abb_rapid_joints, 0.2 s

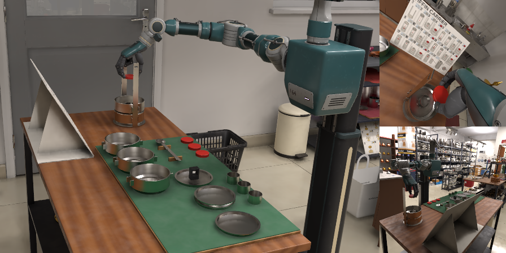R joints 47 92 -44 75 97 -56 -11, 479 -619 208, 1 0 -100, 99 -13 1, 42, tips 15 19 124, 24 76 125, 6 77 125, -10 43 56, -22 42 51. Torso joints 654. Base. Camera 1129 1317 737, -41 -85 -34, -91 41 5
MoveAbsJ [46.6,92.4,-43.6,75.3,97.0,-56.2,-10.9], vmax, fine, tool0;
g_MoveTo 42.0;
Set_thumb [14.9,19.3,123.8];
Set_index [23.6,75.6,125.1];
Set_middle [6.5,77.1,124.9];
Set_ring [-10.0,43.1,55.8];
Set_little [-21.8,42.3,51.0];
Set_torso [654.5];
Set_base [0.0,0.0,0.0];

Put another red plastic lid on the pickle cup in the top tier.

MoveAbsJ [42.7,92.5,-47.9,75.3,100.2,-48.2,-12.3], vmax, fine, tool0;
g_MoveTo 27.1;
Set_thumb [15.8,34.8,121.0];
Set_index [22.7,68.1,123.9];
Set_middle [5.7,68.2,122.8];
Set_ring [-10.1,43.4,55.6];
Set_little [-21.1,41.5,50.9];
Set_base [0.0,-0.1,0.0];
